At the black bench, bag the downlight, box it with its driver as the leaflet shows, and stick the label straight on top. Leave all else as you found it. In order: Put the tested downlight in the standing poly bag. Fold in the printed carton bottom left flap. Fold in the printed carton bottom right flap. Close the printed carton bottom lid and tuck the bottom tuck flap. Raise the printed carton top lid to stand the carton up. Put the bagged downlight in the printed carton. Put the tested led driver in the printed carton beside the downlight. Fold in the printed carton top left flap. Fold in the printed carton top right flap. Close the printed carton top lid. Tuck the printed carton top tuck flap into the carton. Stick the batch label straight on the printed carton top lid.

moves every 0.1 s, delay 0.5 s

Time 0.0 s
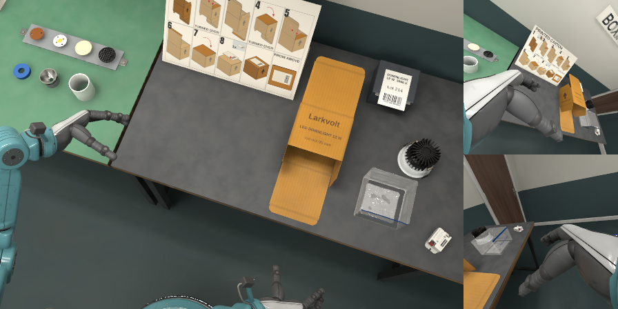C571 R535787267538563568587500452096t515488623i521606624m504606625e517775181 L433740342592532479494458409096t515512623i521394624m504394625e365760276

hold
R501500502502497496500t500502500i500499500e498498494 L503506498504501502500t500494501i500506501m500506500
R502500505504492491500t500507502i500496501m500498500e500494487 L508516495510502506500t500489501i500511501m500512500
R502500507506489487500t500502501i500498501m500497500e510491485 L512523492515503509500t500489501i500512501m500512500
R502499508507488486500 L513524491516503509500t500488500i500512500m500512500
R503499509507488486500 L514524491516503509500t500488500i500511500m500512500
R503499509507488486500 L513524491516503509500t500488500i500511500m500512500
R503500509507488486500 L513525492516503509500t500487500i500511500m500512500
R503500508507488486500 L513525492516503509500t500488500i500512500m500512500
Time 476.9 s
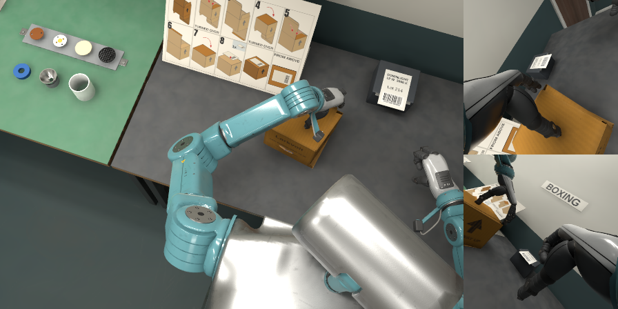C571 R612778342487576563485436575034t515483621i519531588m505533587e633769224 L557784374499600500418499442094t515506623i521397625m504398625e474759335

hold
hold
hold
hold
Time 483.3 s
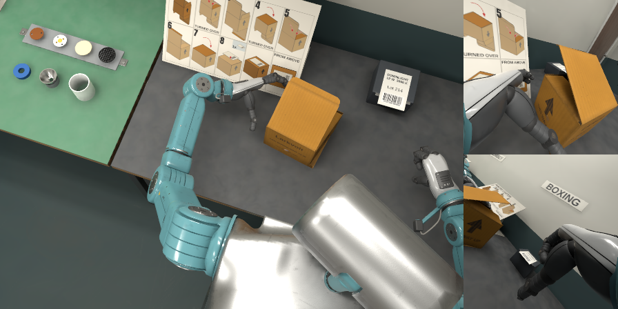C571 R612778342487577563485436575034t515483621i519531588m505533587e633769224 L525795383568553450441500419096t515536606i521370607m504370608e460768319

hold
hold
hold
hold
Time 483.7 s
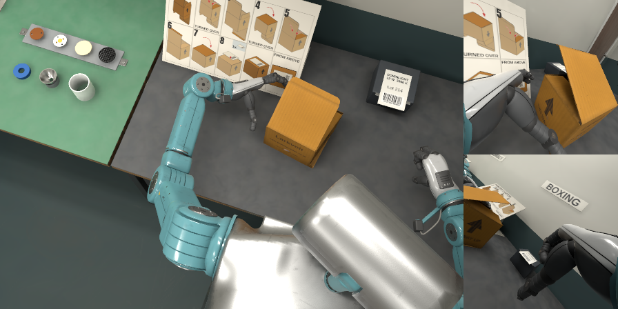C571 R612778342487577563485436575034t515483621i519531588m505533587e633769224 L525795383568553450441500419096t515536606i521370607m504370608e460768319

hold
hold
hold
hold
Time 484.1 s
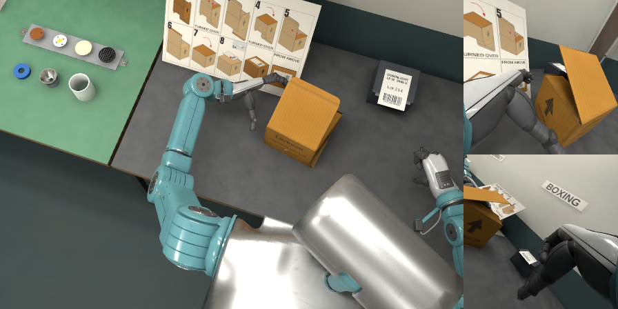C571 R612778342487577563485436575034t515483621i519531588m505533587e633769224 L525795383568553450441500419096t515536606i521370607m504370608e460768319

hold
hold
hold
hold
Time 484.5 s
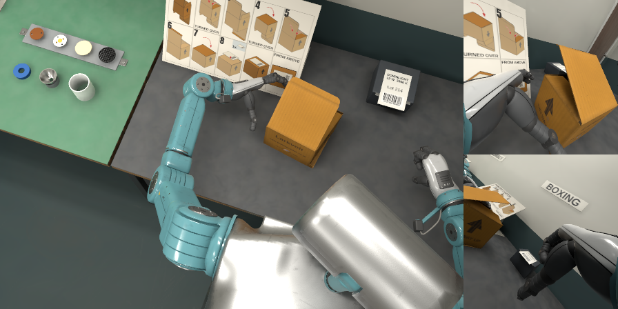C571 R612778342487577563485436575034t515483621i519531588m505533587e633769224 L525795383568553450441500419096t515536606i521370607m504370608e460768319

hold
hold
hold
hold
hold
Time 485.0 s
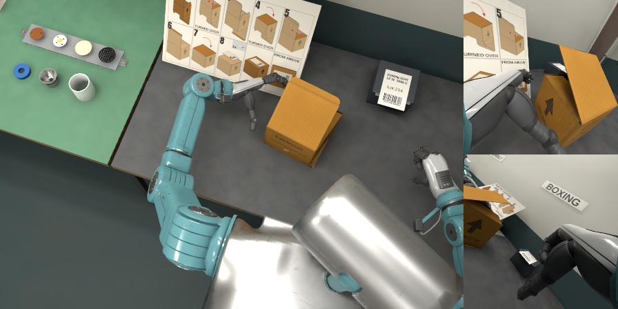C571 R612778342487577563485436575034t515483621i519531588m505533587e633769224 L525795383568553450441500419096t515536606i521370607m504370608e460768319

hold
hold
hold
hold
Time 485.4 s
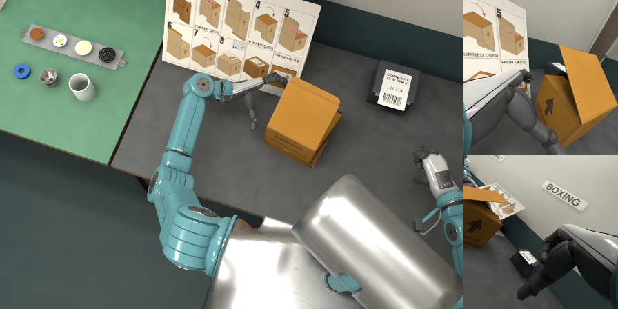C571 R612778342487577563485436575034t515483621i519531588m505533587e633769224 L525795383568553450441500419096t515536606i521370607m504370608e460768319

hold
hold
hold
hold
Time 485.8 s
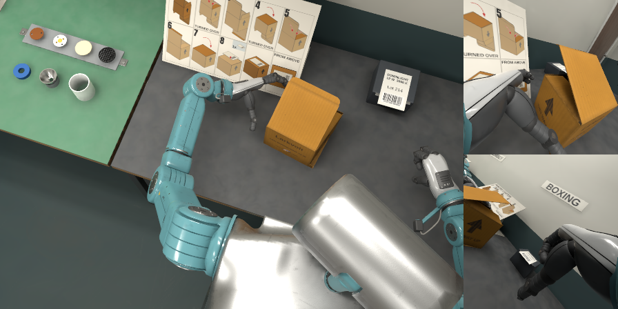C571 R612778342487577563485436575034t515483621i519531588m505533587e633769224 L525795383568553450441500419096t515536606i521370607m504370608e460768319

hold
hold
hold
hold
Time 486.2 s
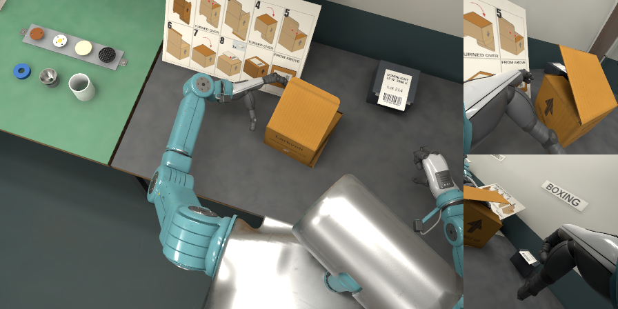C571 R612778342487577563485436575034t515483621i519531588m505533587e633769224 L525795383568553450441500419096t515536606i521370607m504370608e460768319

hold
hold
hold
hold
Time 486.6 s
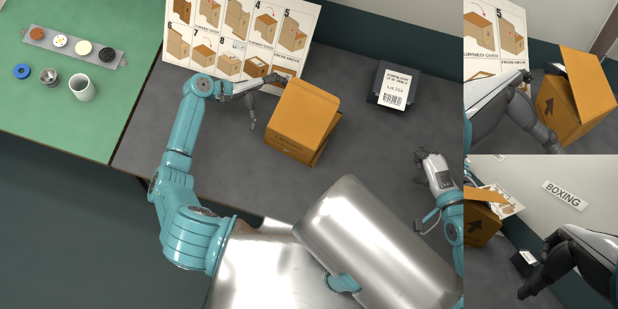C571 R612778342487577563485436575034t515483621i519531588m505533587e633769224 L525795383568553450441500419096t515536606i521370607m504370608e460768319

hold
hold
hold
hold
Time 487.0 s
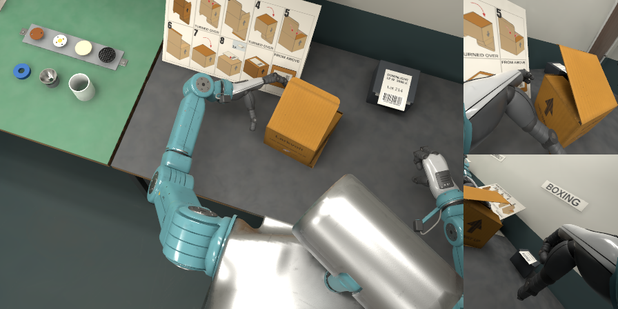C571 R612778342487577563485436575034t515483621i519531588m505533587e633769224 L525795383568553450441500419096t515536606i521370607m504370608e460768319

hold
hold
hold
hold
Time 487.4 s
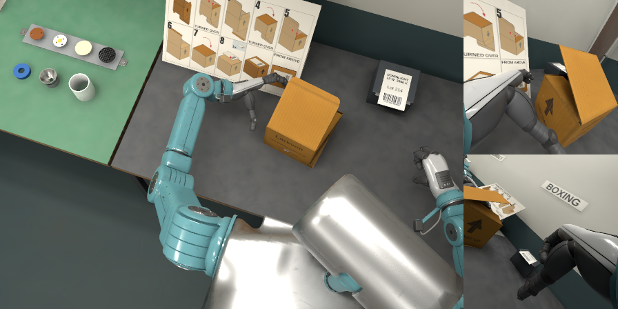C571 R612778342487577563485436575034t515483621i519531588m505533587e633769224 L525795383568553450441500419096t515536606i521370607m504370608e460768319

hold
L506500496500499500500
L512500491
L513500490500499500500
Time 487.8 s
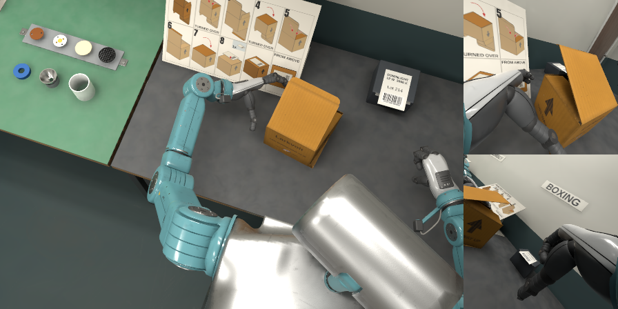C571 R612778342487577563485436575034t515483621i519531588m505533587e633769224 L525795383568553450441500419096t515536606i521370607m504370608e460768319

L511500492
L511500493
L510501493
L506500495
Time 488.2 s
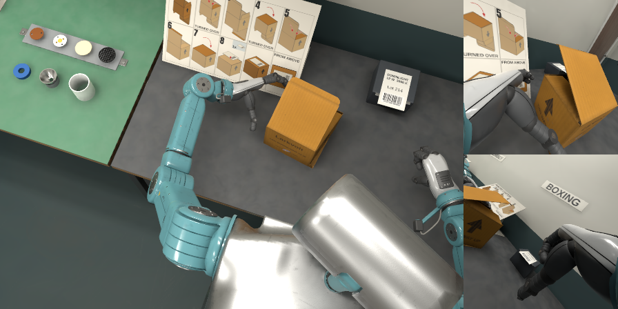C571 R612778343487577563485436575034t515483621i519531588m505533587e633769224 L527795382569553451442500419096t515536606i521370607m504370608e460769318

hold
hold
hold
Lt500499501i500501501m500501501
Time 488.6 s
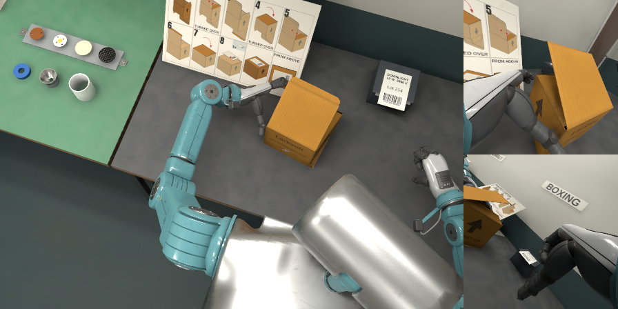C571 R612778342487577563485436575034t515483621i519531588m505533587e633769224 L531796379569553451442500418096t515536606i521370607m504370608e461771315

Lt500494507i500506506m500507506
Lt500488510i500512510m500512510
Lt500490509i500512510m500512510
Lt500499501i500501500m500499499
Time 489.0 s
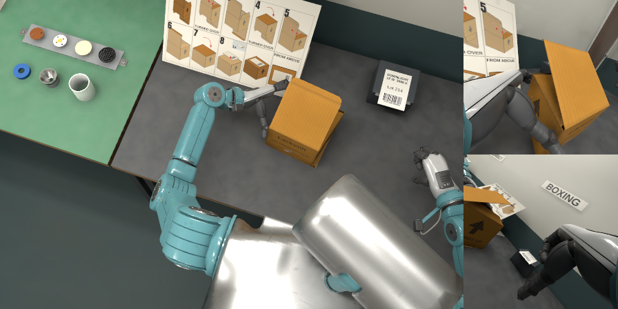C571 R612778342487577563485436575034t515483621i519531588m505533587e633769224 L532796378569553451442500418096t515536606i521370607m504370608e461771315

Lt500500499i500502500m500500498
Lt500496501i500502500m500501499
Lt500502499i500499500m500500501
Lt500499501i500502502m500503503
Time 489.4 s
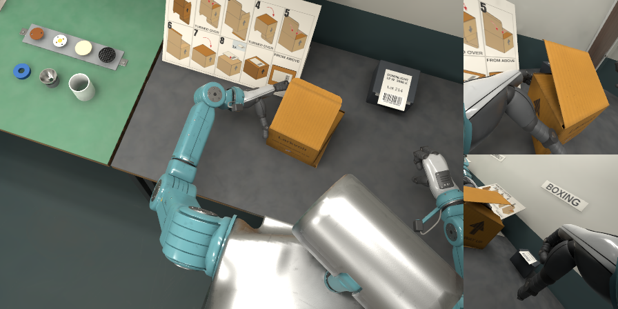C571 R612778342487577563485436575034t515483621i519531588m505533587e633769224 L532795378569553451442500418096t515530613i521377614m504378615e461771315

Lt500500501i500502502m500503503
Lt500497501i500504503
Lt500496502
Lt500496502
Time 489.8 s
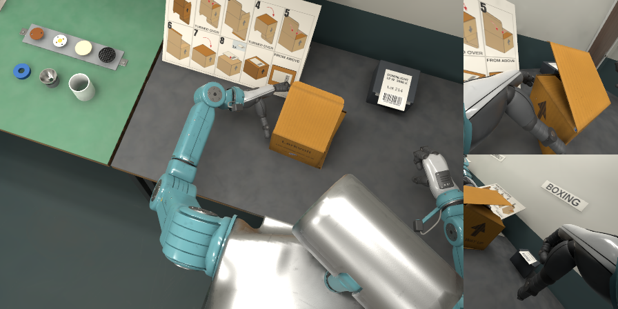C571 R612778342487577563485436575034t515483621i519531588m505533587e633769224 L532795378569553451442500418096t515526615i521382615m504380616e461771315

Lt500493503i500505502m500503501
Lt500488504i500508503m500505501
hold
Lt500505498i500497499m500498500
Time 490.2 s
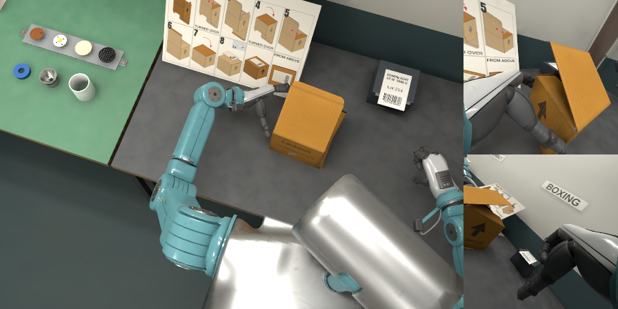C571 R612778342487577563485436575034t515483621i519531588m505533587e633769224 L532795378569553451442500418096t515525616i521383617m504383619e461771315

Lt502508498
Lt500508498
Lt501503499
Lt499501500
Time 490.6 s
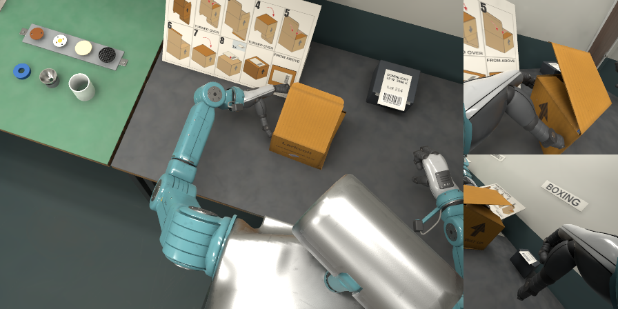C571 R612778342487577563485436575034t515483621i519531588m505533587e633769224 L532795378569553451442500418096t515516619i521389620m504386620e461771315

hold
Lt499500500
hold
hold
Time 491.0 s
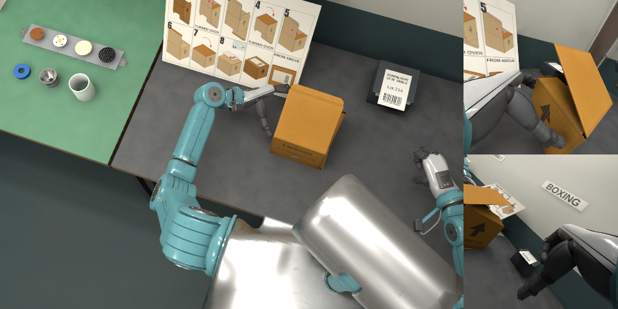C571 R612778342487577563485436575034t515483621i519531588m505533587e633769224 L532796378569553451442500418096t516522618i521384618m504384620e461771315

hold
hold
hold
hold
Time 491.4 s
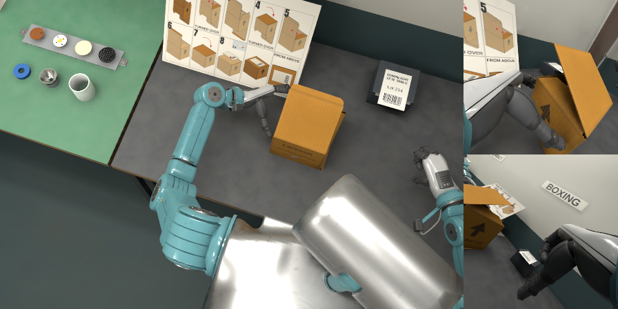C571 R612778342487577563485436575034t515483621i519531588m505533587e633769224 L532796378569553451442500418096t515522618i521384618m504383620e461771315

Le489494504
Le477487509
L500500501e473482513
Le475481513
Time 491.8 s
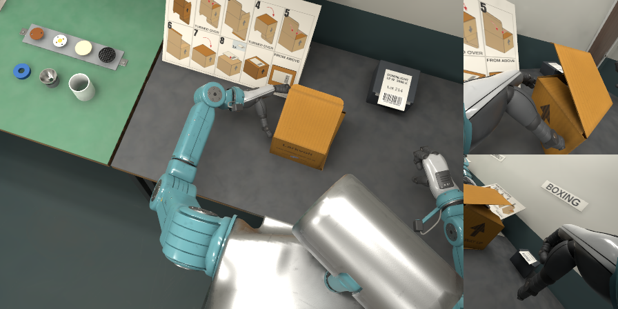C571 R612778342487577563485436575034t515483621i519531588m505533587e633769224 L532795378569553451442500418096t515522618i521384618m504383620e461771315

L500500500e478480513
Le481479513
Le483479514
Le486479514
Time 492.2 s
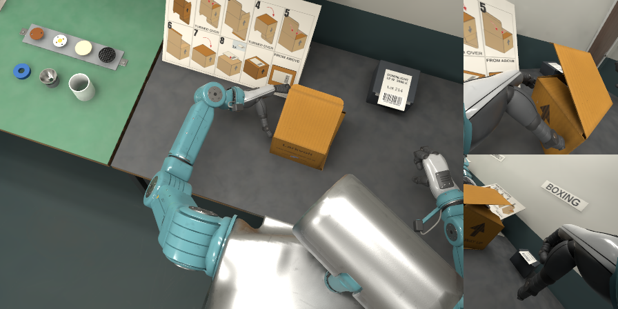C571 R612778342487576563485436575034t515483621i519531588m505533587e633769224 L532795378569553451442500419096t515522618i521384618m504383620e454767318

Le489480514
Le491480513
Le493481513
Le495481513
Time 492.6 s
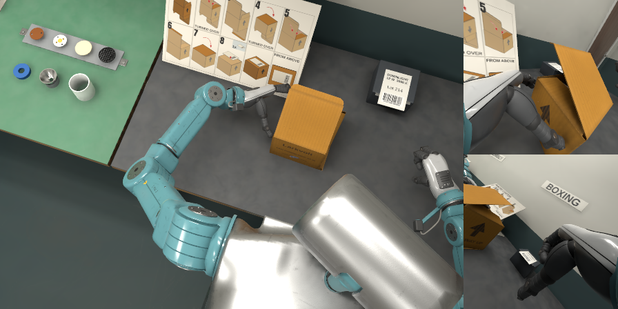C571 R612778342487576563485436575034t515483621i519531588m505533587e633769224 L533795378569553451442500419096t515522618i521384618m504383620e446758324

Le497481512
Le498482511
L500500499500498500500e496485508
L502501494500492500500e490491499
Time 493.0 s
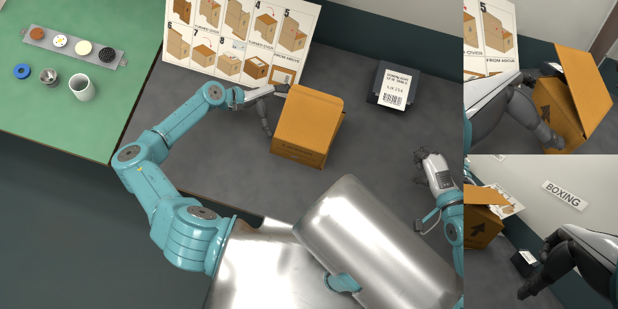C571 R612778342487577563485436575034t515483621i519531588m505533587e633769224 L533796378569553451442500418096t515522618i521384618m504383620e442750330

L503500489500487500500e485495491
L503500486500485500500e484497489
L504500488500485500500
L504501488500485500500
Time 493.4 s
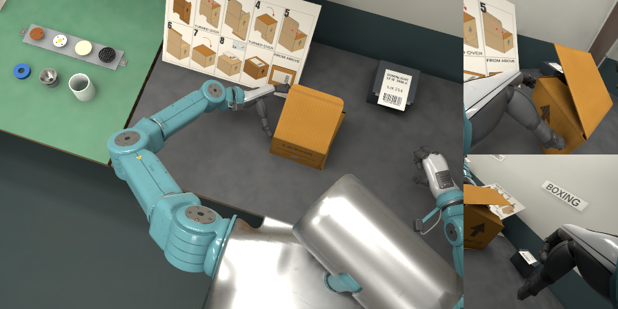C571 R612778342487576563485436575034t515483621i519531588m505533587e633769224 L533795378569553451442500418096t515522618i521384618m504383620e440742334

L504499489500484499500
L504499489500484499500
L505500489500485500500
L506500490500485500500
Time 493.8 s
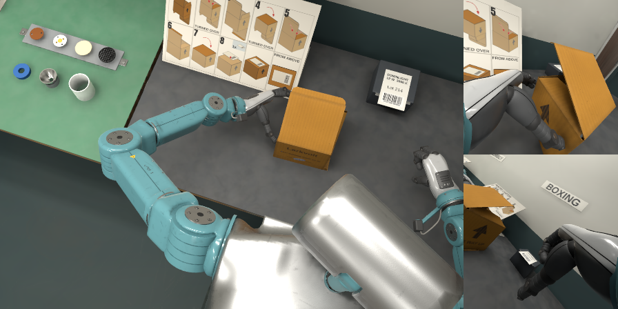C571 R612778342487577563485436575034t515483621i519531588m505533587e633769224 L534796374577553465458500409096t515522618i521384618m504383620e434740331

L507500491500485500500
L507501491500484500500
L507500491500484500500e509517495
L508500491500485500500
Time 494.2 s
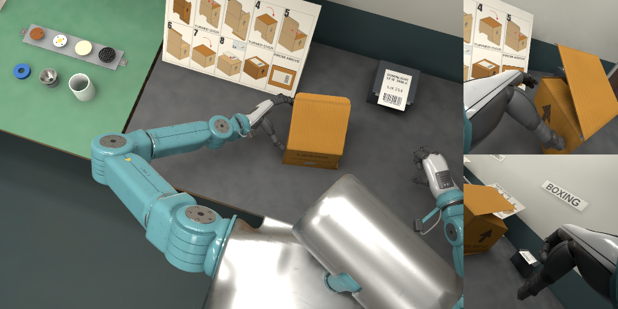C571 R612778342487576563485436575034t515483621i519531588m505533587e633769224 L536795370583553483480500402096t515522618i521384618m504383620e432740329

L509500492500485500500
L509501492500484500500
L509500492500484500500
L509500493500484500500
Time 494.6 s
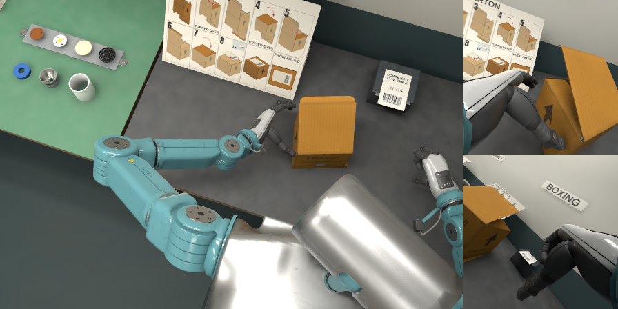C571 R612778342487577563485436575034t515483621i519531588m505533587e633769224 L539796367585553502503500400096t515522618i521384618m504383620e434745327

L510500494500485500500
L511500495501485500500
L510500495500485500500
L509500496500487500500
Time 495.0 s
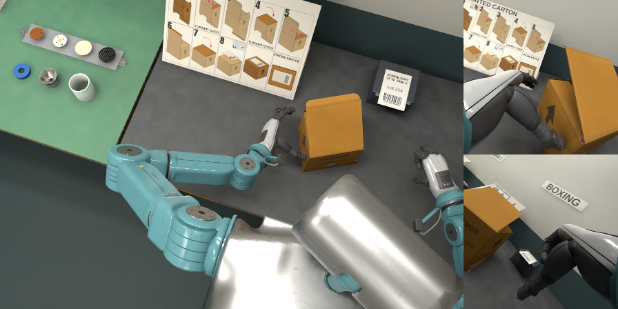C571 R612778342487577563485436575034t515483621i519531588m505533587e633769224 L542796364582553521525500403096t515522618i521384618m504383620e441753326

L507500497500490501500
L505500498500492501500
L504500499500494500500
hold
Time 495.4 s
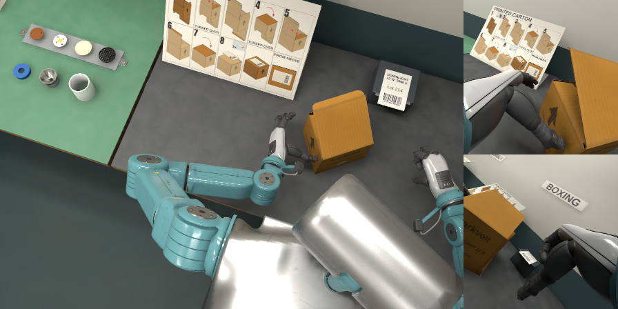C571 R612778342487577563485436575034t515483621i519531588m505533587e633769224 L546796362576553539546500411096t515522618i521384618m504383620e452763323

hold
hold
L501500500
hold
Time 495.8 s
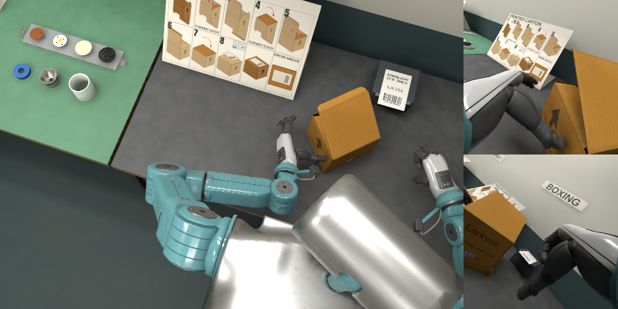C571 R612778342487577563485436575034t515483621i519531588m505533587e633769224 L548795361569553549558500419096t515522618i521384618m504383620e459767321

hold
L500500500500499500500
hold
hold
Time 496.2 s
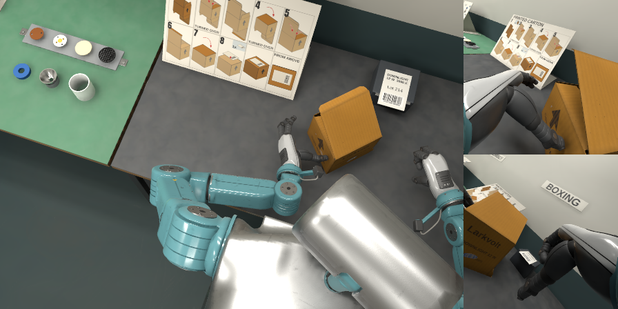C571 R612778342487577563485436575034t515483621i519531588m505533587e633769224 L549795362568553550559500419096t515522618i521384618m504383620e460768321

hold
hold
hold
hold
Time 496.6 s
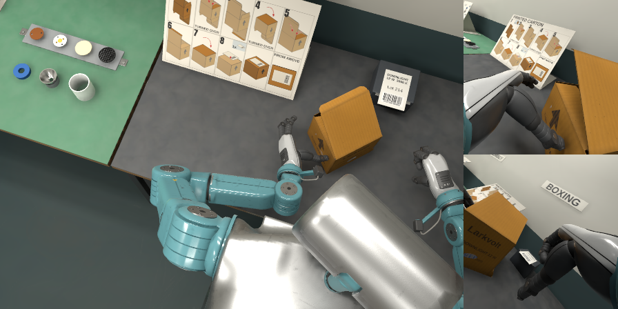C571 R612778342487577563485436575034t515483621i519531588m505533587e633769224 L549795361568553551560500420096t515522618i521384618m504383620e460768320

R492512503499496500500 L489496494
R484523505498492499500 L480493489501501501500
R480528506498491499500 L480494490504504504500
R480528507498491499500 L486496493508507507500e483490503
